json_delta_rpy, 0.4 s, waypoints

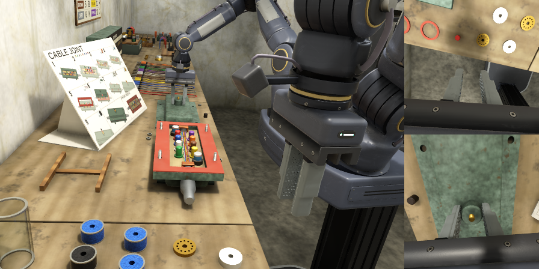R 367 -472 58, 0 0 -100, 99 -14 0, 31. L 392 432 217, 1 0 -100, 0 -100 0, 26. Base. Camera 601 729 427, -25 -89 -38, -97 24 9

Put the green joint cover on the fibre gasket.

{"right": {"position": {"x": 3.3, "y": 21.9, "z": 51.0}, "rotation": {"roll": 0.2, "pitch": 0.3, "yaw": -0.1}, "grip": 0.17}, "left": {"position": {"x": 0.3, "y": -0.7, "z": 0.2}}, "base": {"forward": 0.0, "left": 0.1, "turn_left": 0.0}}
